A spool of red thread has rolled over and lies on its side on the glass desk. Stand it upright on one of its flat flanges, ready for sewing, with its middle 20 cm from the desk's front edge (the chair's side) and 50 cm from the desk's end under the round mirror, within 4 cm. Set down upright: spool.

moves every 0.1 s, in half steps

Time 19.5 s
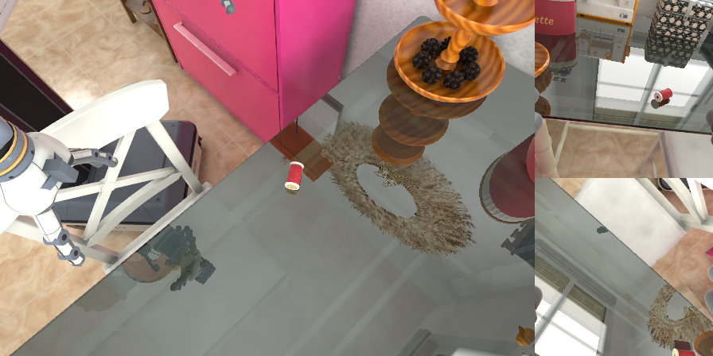C565 R429603290500600500503500600126t500425646i512574647m488574647e409544304 L488602397559535427426486434126t500575645i512426647m488426647e428574442

R498498500t500501500i500499500m500499500 L498498500
Rt500499498i500496500m500496500
Rt500512504
Rt500529508i500495500m500495500
Rt500529507i500494500m500494500
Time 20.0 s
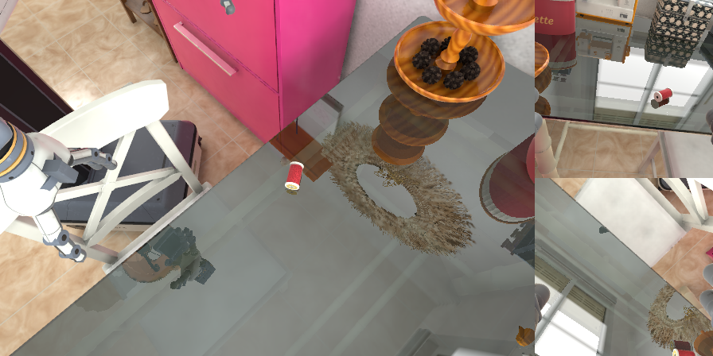C565 R429603290500600500503500600116t500436649i512569647m488569647e408544304 L488602397559535427426486434126t500575645i512426647m488426647e428574442

Rt500529504i500493500m500493500
Rt500529501i500493500m500493500
Rt500527499i500493500m500493500
Rt500521497i500492499m500492499
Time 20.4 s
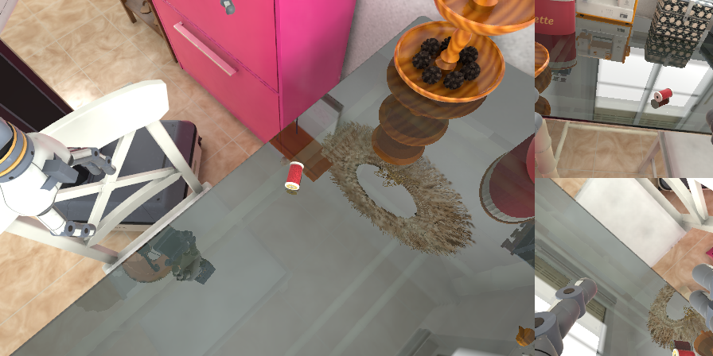C565 R429603290500600500503500600070t500473653i512560647m488560647e408544304 L488602397559535427426486434126t500575645i512426647m488426647e428574442

Rt500514496
Rt500511495
Rt500511494i500499500m500499500
Rt500510493
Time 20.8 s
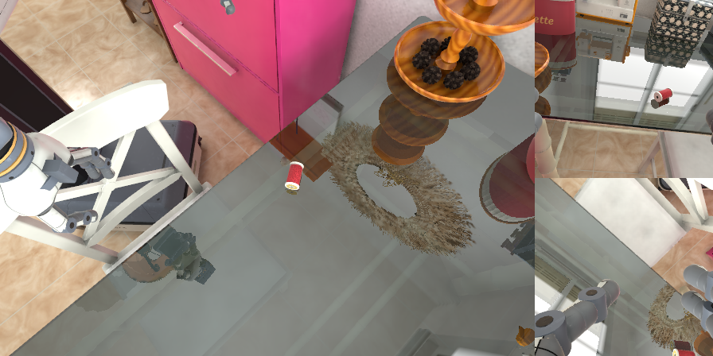C565 R429603290500600500503500600048t500490648i512554646m488554646e408544304 L488602397559535427426486434126t500575645i512426647m488426647e428574442

hold
hold
hold
R498496502
hold
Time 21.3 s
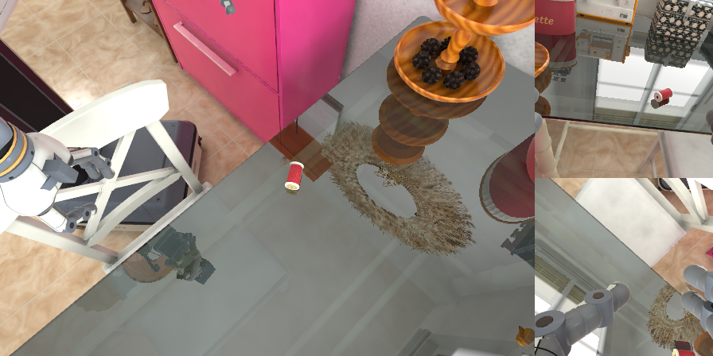C565 R429603290500600500503500600041t500496642i512554646m488554646e408544304 L488602397559535427426486434126t500575645i512426647m488426647e428574442

R498496502
hold
hold
R518502507502508500500
R539506514506514502500
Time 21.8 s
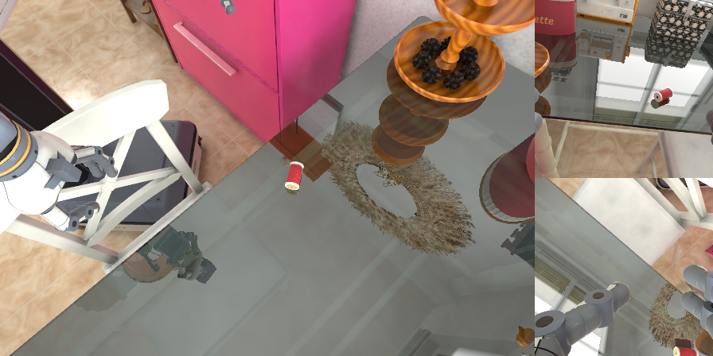C565 R431603291500600501507499600041t500496642i512554646m488554646e409544305 L488602397559535427426486434126t500575645i512426647m488426647e428574442

R561512520510522503500
R573514522512528503500
R579516525514532503500
R581518527516534503500
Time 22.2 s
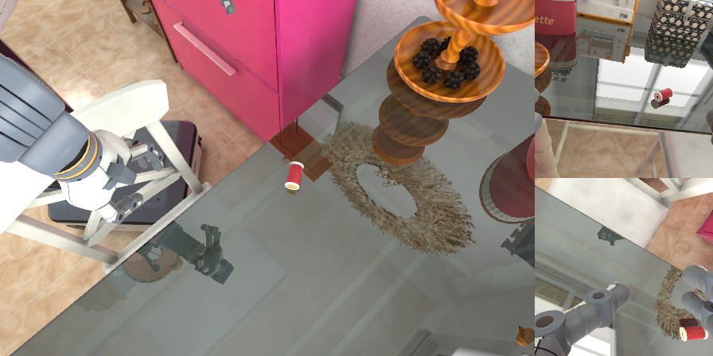C565 R446607296498600510526491596041t500496642i512554646m488554646e424547303 L488602397559535427426486434126t500575645i512426647m488426647e428574442

R578520529516534503500
R577520527516534503500
R573520524516534503500
R571522524516536503500
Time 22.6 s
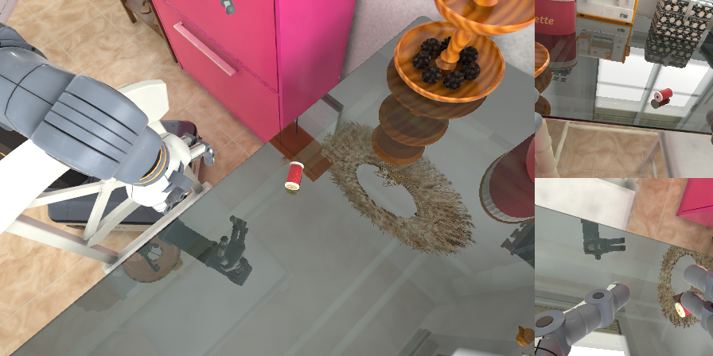C565 R462612301499598521549482585041t500496642i512554646m488554646e439551300 L488602397559535427426486434126t500575645i512426647m488426647e428574442

R567520524516536503500
R563520524516534503500
R559520522514534503500
R555522521514536503500
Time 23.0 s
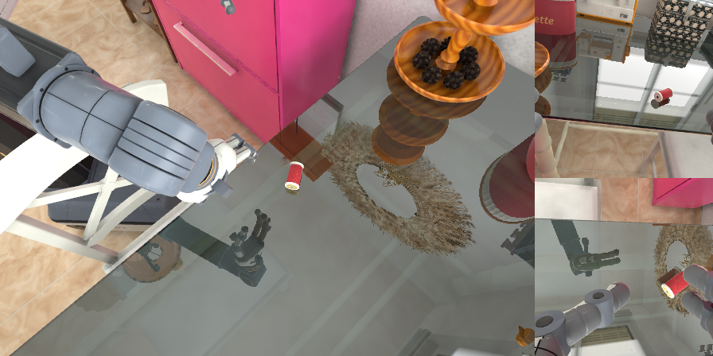C565 R475616306503595531569476568041t500496642i512554646m488554646e450557298 L488602397559535427426486434126t500575645i512426647m488426647e428574442

R551522521516536503500
R547522519516534503500
R545520519516534503500
R543522519514534503500
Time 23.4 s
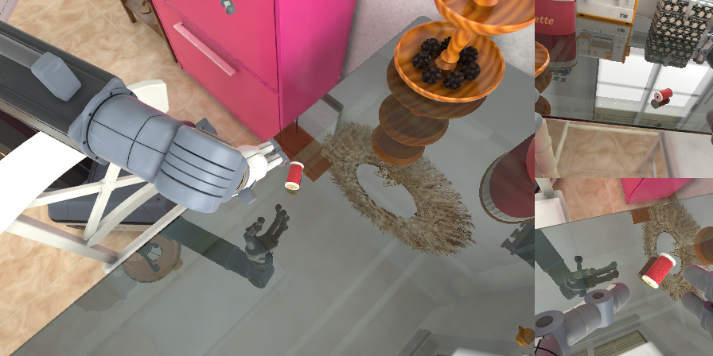C565 R485621310509591540584471546041t500496642i512554646m488554646e457563296 L488602397559535427426486434126t500575645i512426647m488426647e428574442

R539522518514536503500
R535522516516536503500
R531522516516536503500
R527524514516534503500
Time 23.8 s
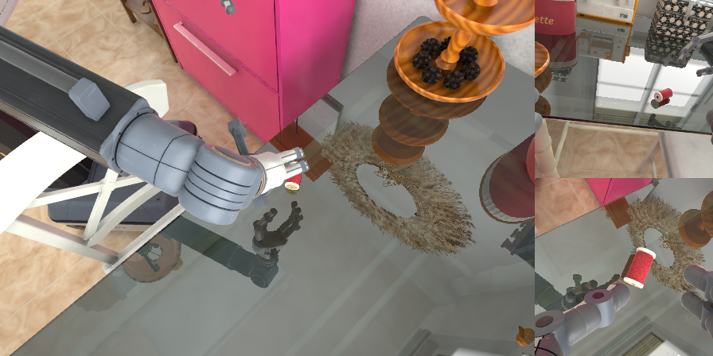C565 R493626313517587546593470520041t500496642i512554646m488554646e460569295 L488602397559535427426486434126t500575645i512426647m488426647e428574442

R525522516514534503500
R521524513514534503500
R517522513514534503500
R513520511514532503500
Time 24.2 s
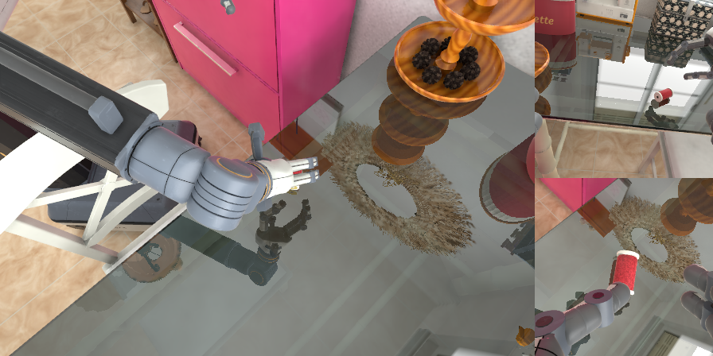C565 R498631316527583550596472495041t500496642i512554646m488554646e460576296 L488602397559535427426486434126t500575645i512426647m488426647e428574442

R508518508512528503500
R506514506510522501500
R504514506508516500500
R504514508506512500500
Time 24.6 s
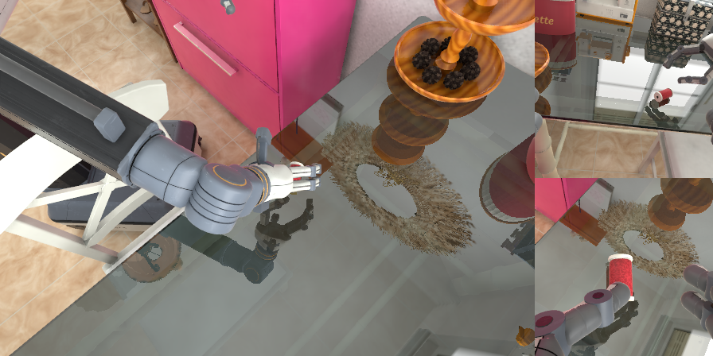C565 R500635317533579551594474479041t500496642i512554646m488554646e458581296 L488602397559535427426486434126t500575645i512426647m488426647e428574442

R502508506
hold
hold
R488502501
R478508503502498500500
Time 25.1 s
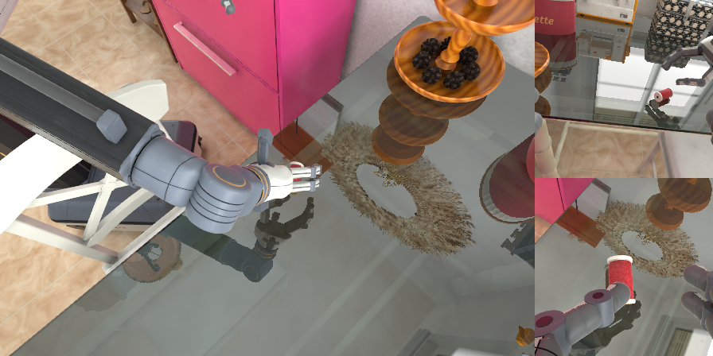C565 R499636318534579551594474477041t500496642i512554646m488554646e457583297 L488602397559535427426486434126t500575645i512426647m488426647e428574442

R477522511504498498500
R487534519506496498500
R497542524
R503540518
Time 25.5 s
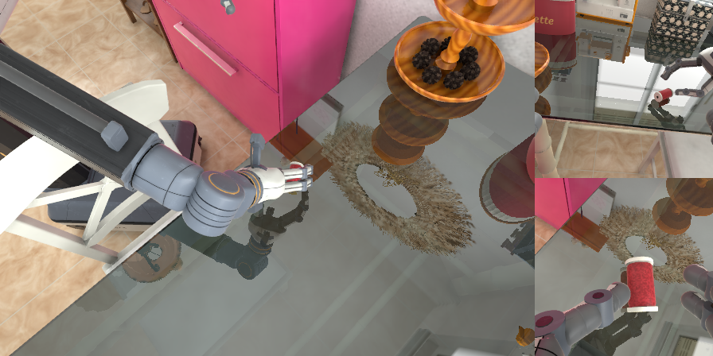C565 R497643321533577554594474478041t500496642i512554646m488554646e455589298 L488602397559535427426486434126t500575645i512426647m488426647e428574442

R503534510
R504526504
R504518502
R504510500
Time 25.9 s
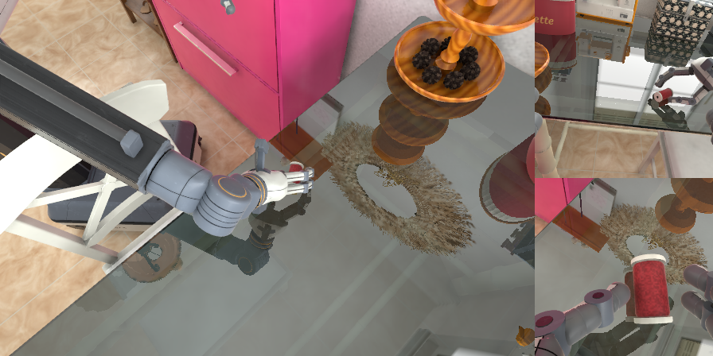C565 R498649323533577554594475478041t500496642i512554646m488554646e456595299 L488602397559535427426486434126t500575645i512426647m488426647e428574442

R502504500
hold
hold
hold
Ri500493500m500493500
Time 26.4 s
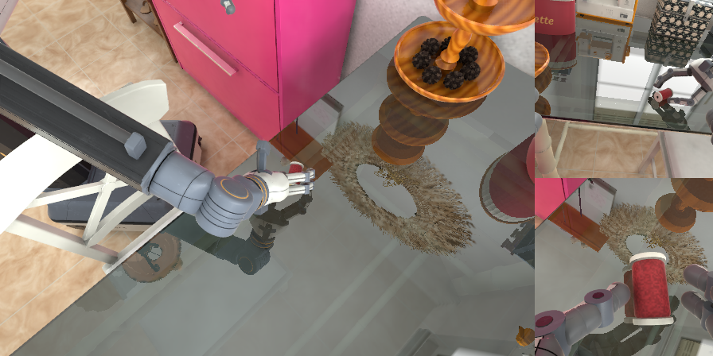C565 R498650323533577554594474478041t500496642i512554646m488554646e456596299 L488602397559535427426486434126t500575645i512426647m488426647e428574442

hold
Ri500493500m500493500
Ri500493500m500493500
Ri500493500m500493500
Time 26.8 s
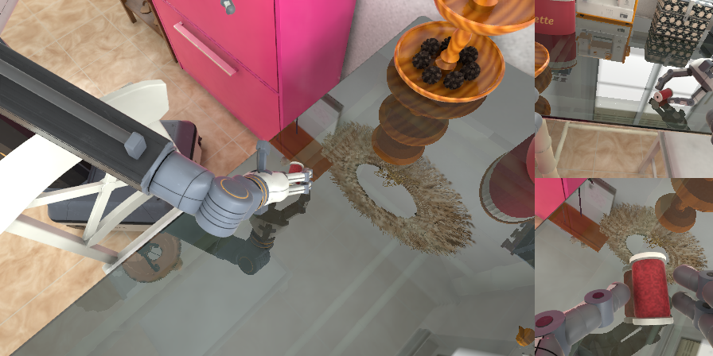C565 R498650322533577554594474478032t500496642i512545646m488545646e456596299 L488602397559535427426486434126t500575645i512426647m488426647e428574442

Ri500494500m500494500
Ri500494500m500494500
Ri500495500m500495500
Ri500495500m500495500
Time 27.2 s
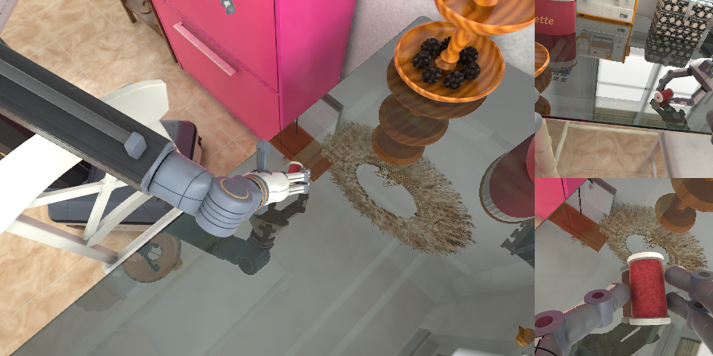C565 R498650322533577554594474478027t500496643i512539646m488539646e456596299 L488602397559535427426486434126t500575645i512426647m488426647e428574442

Rt500500501m500495500
Ri500496501
Rt500502501
R498496500
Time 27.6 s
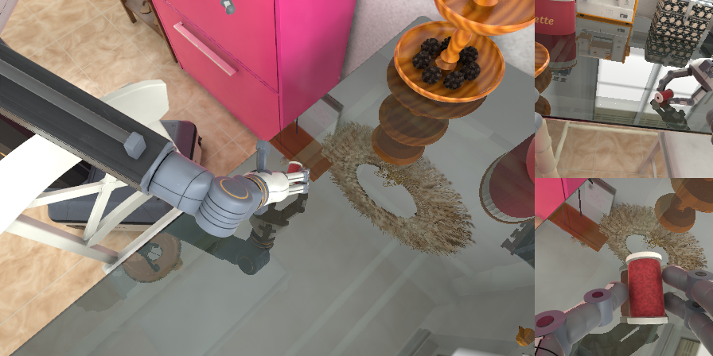C565 R498650322533577554594474478026t500495644i512538647m488538647e456595299 L488602397559535427426486434126t500575645i512426647m488426647e428574442

R498484500498498498500i500497500
R500472500496496496500t500503498
R502470500489490491500
R506474500483484487500
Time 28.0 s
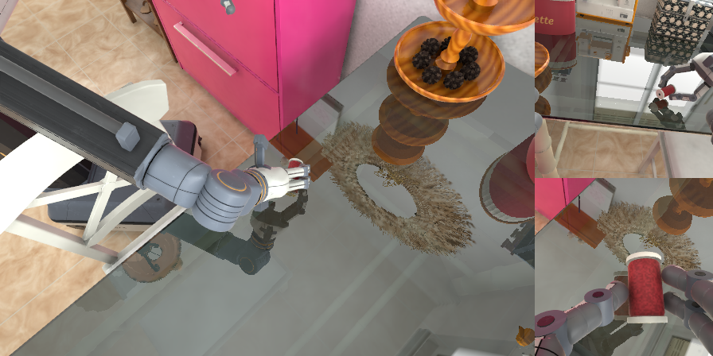C565 R499646322534579552594469484026t500495644i512538647m488537647e456592300 L488602397559535427426486434126t500575645i512426647m488426647e428574442

R508476500479478485500
R512476501477476483500
R514476499475476480500
R516478497475476480500
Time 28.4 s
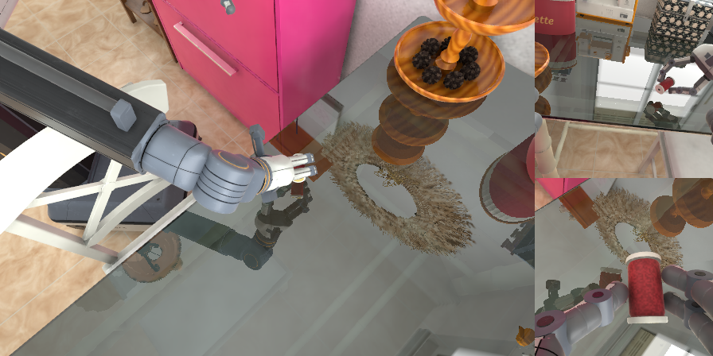C565 R501642322536582544590457506025t500495644i512538647m488537647e457586304 L488602397559535427426486434126t500575645i512426647m488426647e428574442

R518478497475476480500
R522478497475476480500
R524480497473476480500
R524482495473476480500
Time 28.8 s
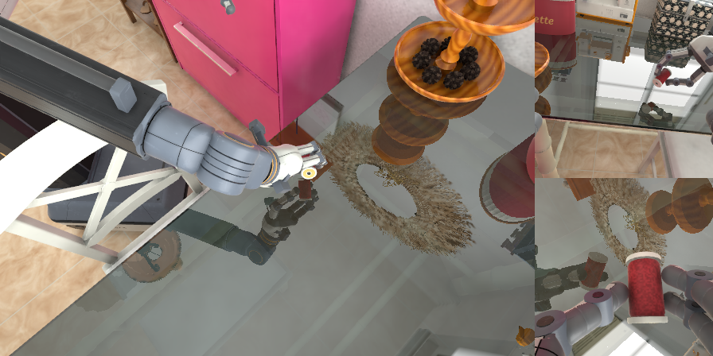C565 R506638321540584535581449530025t500495644i512538647m488537647e459582307 L488602397559535427426486434126t500575645i512426647m488426647e428574442

R526484496475476480500
R528484496475474480500
R528486496475474480500
R528486494475476478500
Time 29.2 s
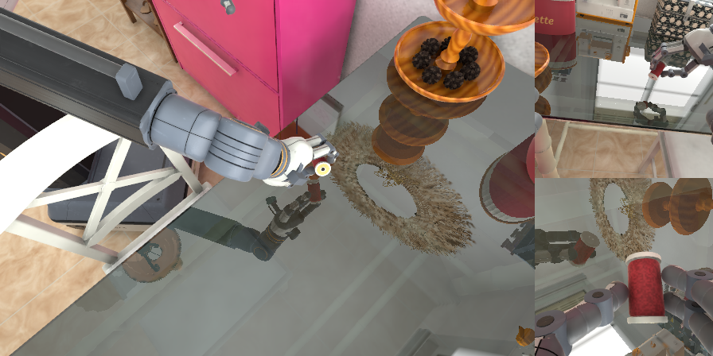C565 R513636320546584528566446552025t500495644i512538647m488537647e461580310 L488602397559535427426486434126t500575645i512426647m488426647e428574442

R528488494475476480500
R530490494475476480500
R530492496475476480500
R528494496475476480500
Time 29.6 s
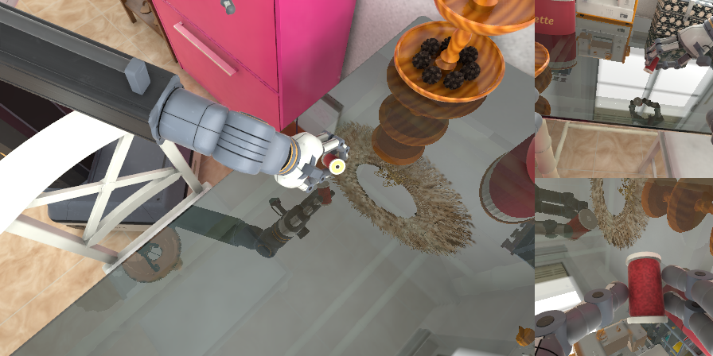C565 R519634318553582522548449572025t500495644i512538647m488537647e463579312 L488602397559535427426486434126t500575645i512426647m488426647e428574442

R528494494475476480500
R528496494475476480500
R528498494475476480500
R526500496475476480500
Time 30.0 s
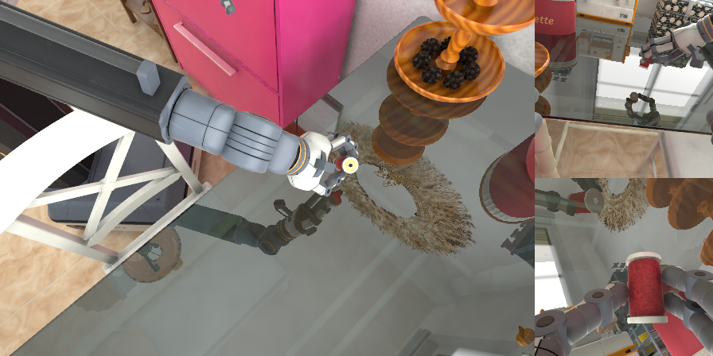C565 R526634316560578518528458587025t500495644i512538647m488537647e465581313 L488602397559535427426486434126t500575645i512426647m488426647e428574442

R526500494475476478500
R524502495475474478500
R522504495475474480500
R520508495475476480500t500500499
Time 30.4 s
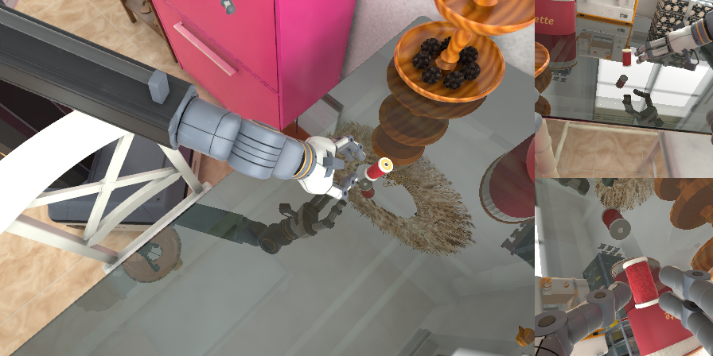C565 R531635315568572516506472596021t500497643i512535647m488535646e467585313 L488602397559535427426486434126t500575645i512426647m488426647e428574442

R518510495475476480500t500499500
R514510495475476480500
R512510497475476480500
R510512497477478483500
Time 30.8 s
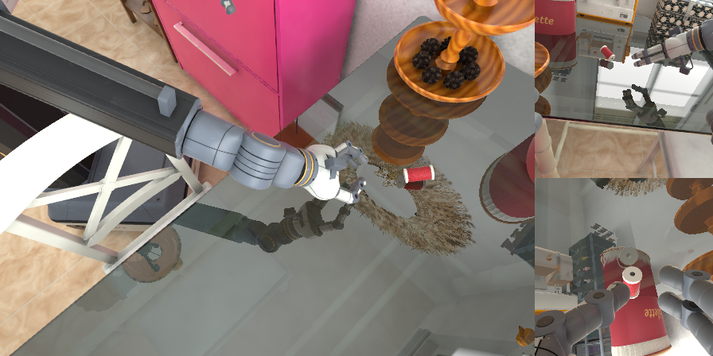C565 R535638315574565517487490599022t500496643i512535647m488535646e467591312 L488602397559535427426486434126t500575645i512426647m488426647e428574442

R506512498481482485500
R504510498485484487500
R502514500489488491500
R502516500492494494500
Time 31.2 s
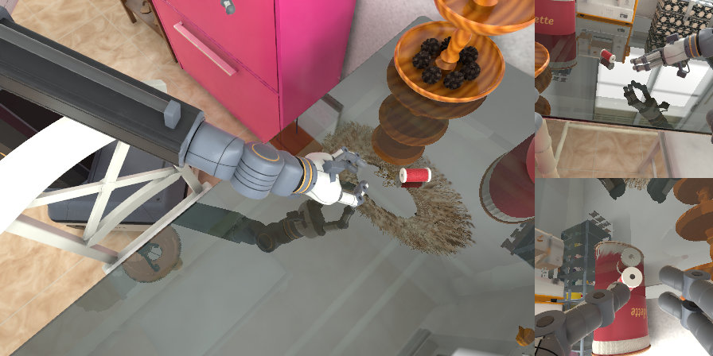C565 R536641314577561518477501597022t500496643i512535647m488535646e466596311 L488602397559535427426486434126t500575645i512426647m488426647e428574442

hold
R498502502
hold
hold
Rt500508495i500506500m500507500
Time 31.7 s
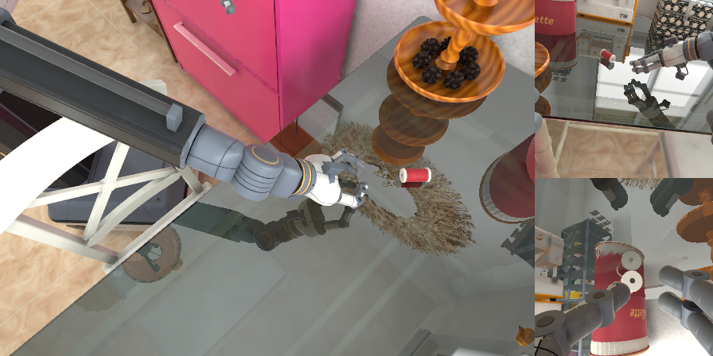C565 R536642314578561517477502597022t500496643i512535647m488535646e466598311 L488602397559535427426486434126t500575645i512426647m488426647e428574442

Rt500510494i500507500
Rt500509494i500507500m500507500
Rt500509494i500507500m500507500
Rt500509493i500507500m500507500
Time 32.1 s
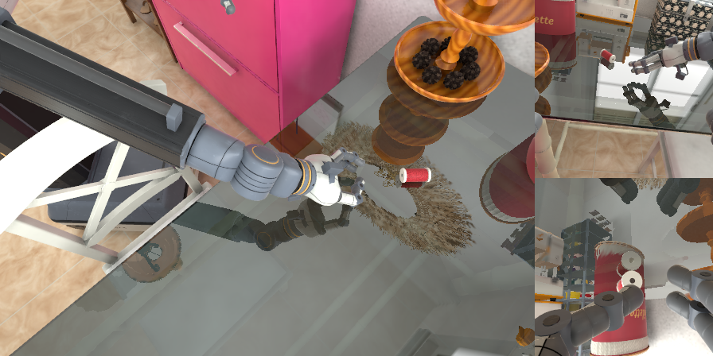C565 R536642314578561517477502597019t500507636i512543647m488543647e466598311 L488602397559535427426486434126t500575645i512426647m488426647e428574442

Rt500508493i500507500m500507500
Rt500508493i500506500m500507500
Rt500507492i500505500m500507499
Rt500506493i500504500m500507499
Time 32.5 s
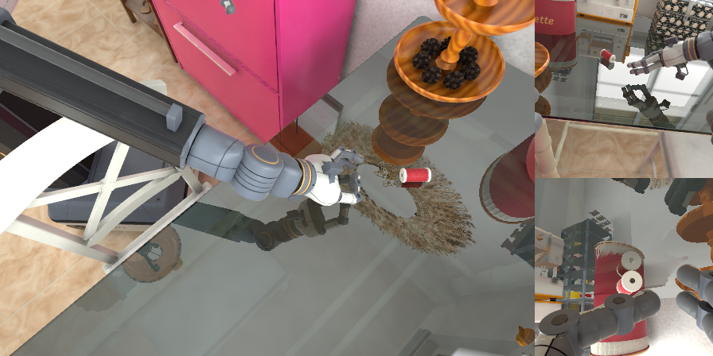C565 R536642314578561517477502597016t500518627i512550647m488551647e466598311 L488602397559535427426486434126t500575645i512426647m488426647e428574442

Rt500503495i500503500m500507499
Rt500499499i500503500m500507499
Rt500498501m500507499
R498496500500498500500m500507499
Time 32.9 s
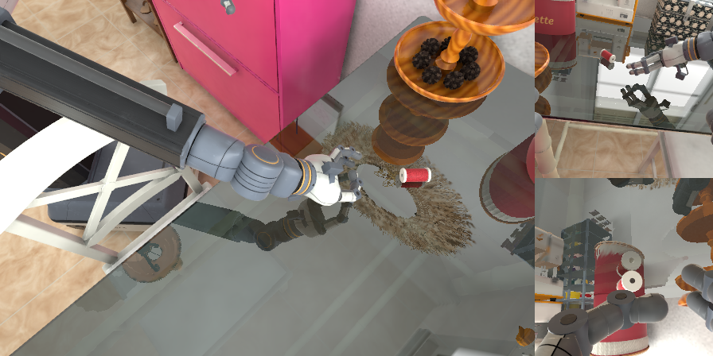C565 R536642314578561517477502597020t500519623i512553647m488559645e466598311 L488602397559535427426486434126t500575645i512426647m488426647e428574442

R498494500t500499500i500502500m500507498 L498496502
Rm500507498e500500500 Le500500500
Rm500507498e500502502 Le500502500
Rt500500499i500501501m500507498e500504502 L498496500e500506500
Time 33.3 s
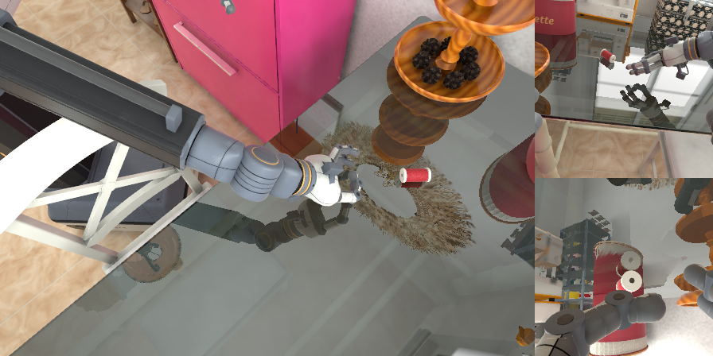C565 R536642314577561518476502597026t500518623i512555648m488567643e466598311 L488602397559535427426486434126t500575645i512426647m488426647e428574442

R500494500t500501499m500507498e500502502 L498494500e498506500
Rt500501498i500502500m500507497e500504502 Le498506500
Rt500501498i500503500m500507498e500502502 Le500506500
Rt500502497m500505498e498506502 Le500510500
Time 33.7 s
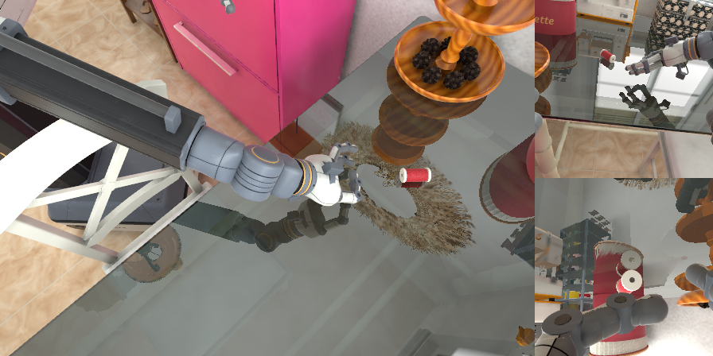C565 R536642314577561518476502597030t500519621i512557648m488575641e466599311 L488601397559535427426486434126t500575645i512426647m488426647e428575442

Rt500502497m500504499e498506502 Le500510500
Rt500502497i500502500m500503499e498506502 Le500510500
Ri500502500e500504502 Le498508500
Rt500501497i500502500m500503499e500504502 L498498500e500508500
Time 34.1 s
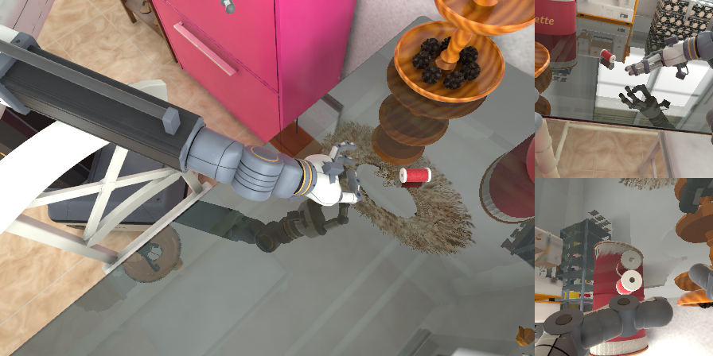C565 R536642314577561518476502597031t500521618i512559648m488579640e466600311 L488601397559536427426486434126t500575645i512426647m488426647e427577442

Rt500501498i500502500
R500500500i500502500e500506502 Le500506500
Ri500502500m500502500
Rt500500499i500502500
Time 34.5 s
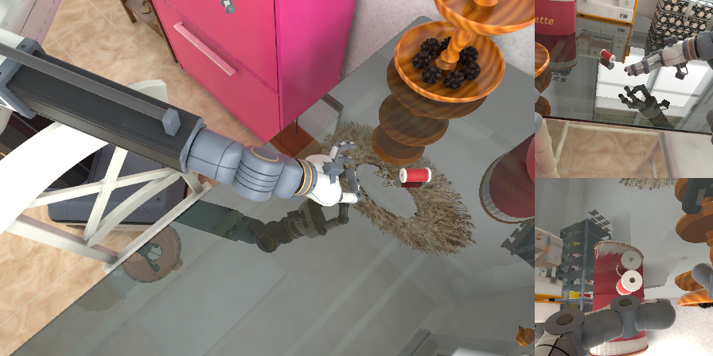C565 R536642314577561518476502597033t500522616i512562648m488582639e466601311 L488602397559535427426486434126t500575645i512426647m488426647e427578442

Ri500502500m500502500
Ri500502500m500502499
Ri500502500m500503499
R498496502i500502500
Rt500502502i500498501m500497503
Rt500508507i500483506m500476513
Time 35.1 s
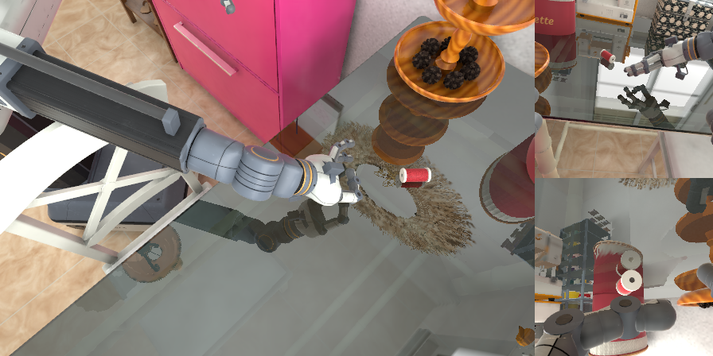C565 R536642314577561518476502597036t500523616i512565648m488586638e466601311 L488602397559535427426486434126t500575645i512426647m488426647e427578442

Rt500515511i500460508m500446518
Rt500516511i500451506m500433513
Rt500512506i500460502m500445506
Ri500471499m500470501
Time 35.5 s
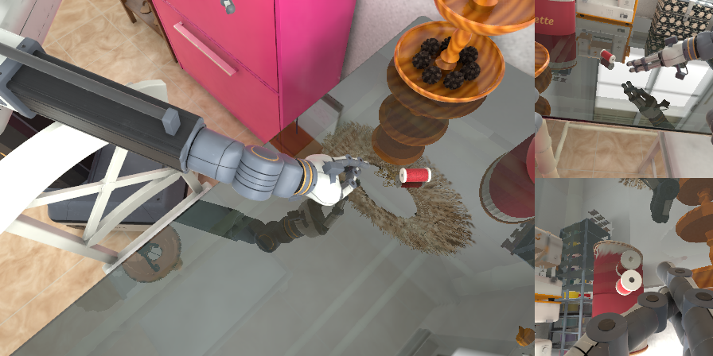C565 R536642314577561518476502597000t500534634i512534657m488535657e466601311 L488602397559535427426486434126t500575645i512426647m488426647e427578442

Rt500506496i500478498m500480499
Rt500506495i500480498m500481498
Rt500506495i500489499m500477498
Ri500503499
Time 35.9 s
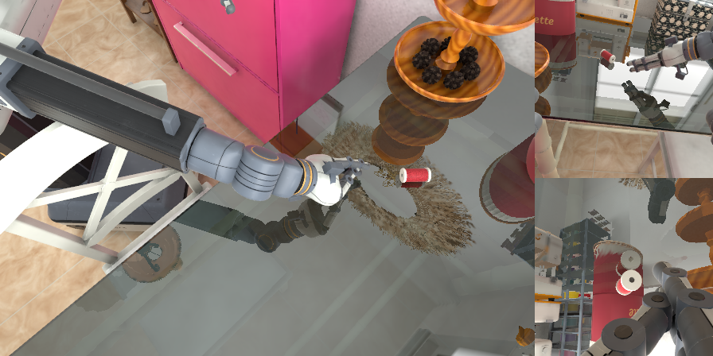C565 R536642314577561518476502597000t500534635i512533657m488534657e466601311 L488602397559535427426486434126t500575645i512426647m488426647e427578442

Ri500503499
Rt500506495i500503500m500477499
Ri500503499
Ri500503499
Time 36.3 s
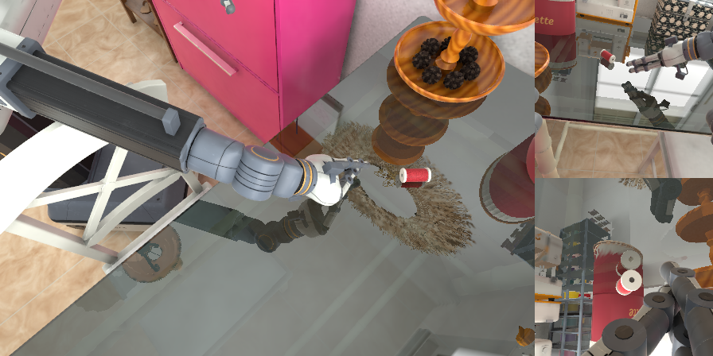C565 R536642314577561518476502597000t500535635i512538657m488537658e466601311 L488602397559535427426486434126t500575645i512426647m488426647e427578442

Ri500503499
Ri500504499
Ri500505499
Ri500506499
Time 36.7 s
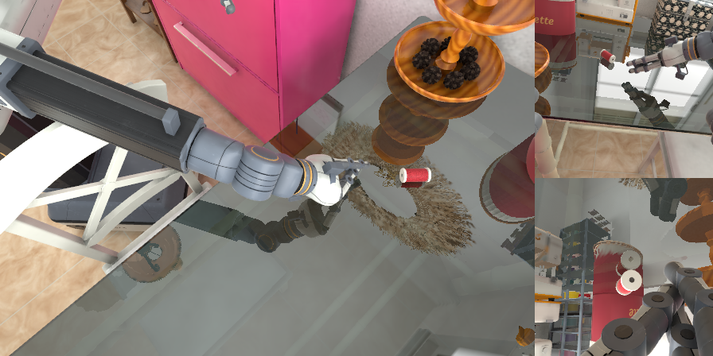C565 R536642314577561518476502597000t500534635i512542655m488536658e466601311 L488602397559535427426486434126t500575645i512426647m488426647e427578442

Ri500507499
Ri500507499
Ri500507499
Ri500507499
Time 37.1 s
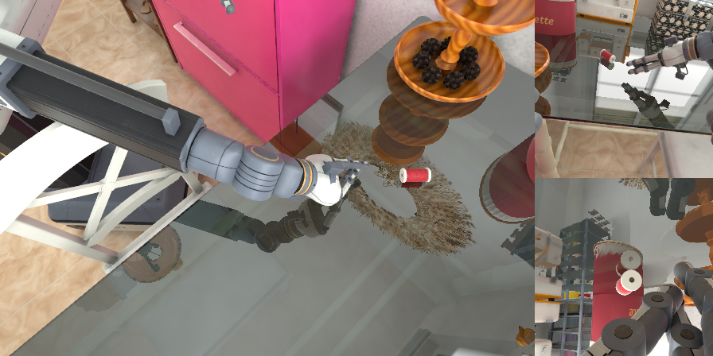C565 R536642314577561518476502597000t500533636i512550654m488536658e466601311 L488602397559535427426486434126t500575645i512426647m488426647e427578442

R502494500502504500500i500506499
R508492498504512498500i500505499
R514488499508518496500i500505499
R518486501510524497500i500504499
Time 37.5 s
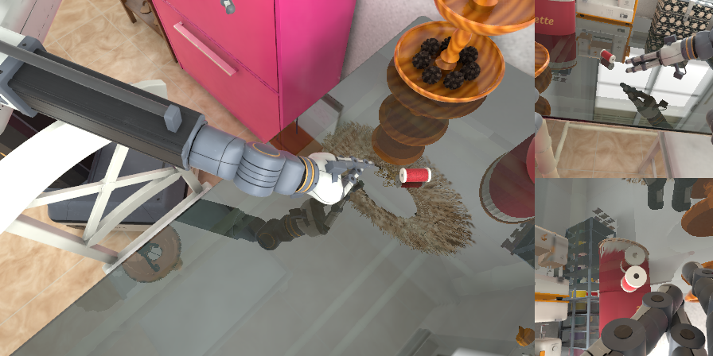C565 R538641314579559514483499598000t500533636i512556653m488536658e466600313 L488602397559535427426486434126t500575645i512426647m488426647e427578442

R522486503512530499500i500504499
R524488505514534499500i500504499
R524490505516534497500i500504499
R520492503516534495500i500503499
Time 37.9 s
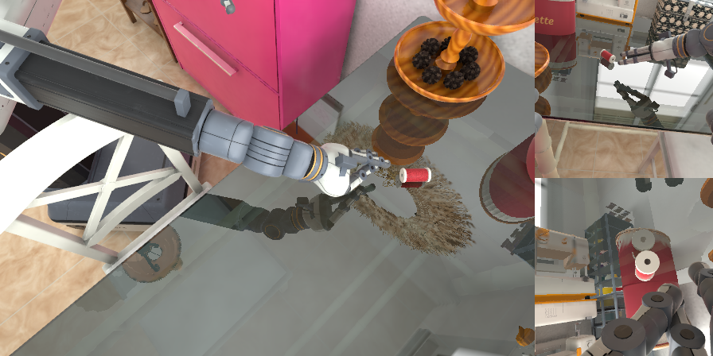C565 R543639314582558502505489599000t500533636i512561652m488536658e469600319 L488602397559535427426486434126t500575645i512426647m488426647e427578442

R518496505514534497500i500503499
R516500505514536497500i500503499
R516502503516536497500i500503499
R514504501516534497500i500503499
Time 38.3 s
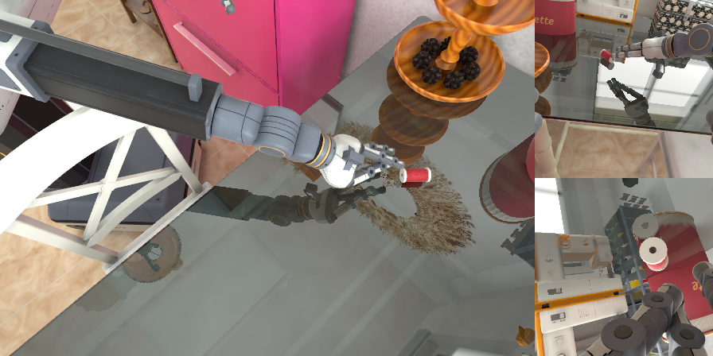C565 R547640315582556488528479594000t500533636i512564651m488536658e473601326 L488602397559535427426486434126t500575645i512426647m488426647e427578442

R512506497514532497500i500503499
R510508495514530497500i500503499
R506508492512526497500i500503499
R504506492510522499500i500503499
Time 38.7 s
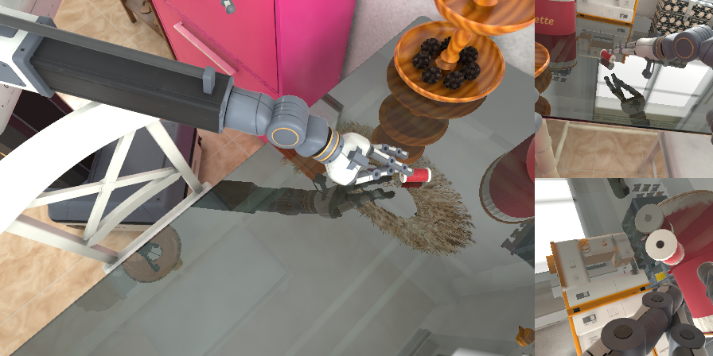C565 R549642313579556477546469583001t500533636i512567650m488536658e477603331 L488602397559535427426486434126t500575645i512426647m488426647e427578442

R504506494506516498500i500503499
R506504496i500503499
R504502500502504500500i500503499
R502498500i500503498
